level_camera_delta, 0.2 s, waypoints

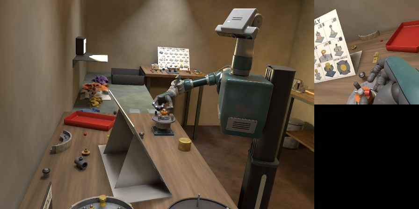R 70 433 1319, 11 51 -85, -99 0 -13, 17, tips 17 24 106, 17 69 108, 6 44 74, -10 41 65, -22 40 59. Base. Camera 555, 2 29 96, 100 -8 0

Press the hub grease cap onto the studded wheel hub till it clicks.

R501471500t500499501i500500500m500500500r500499501l501499501 B500500500
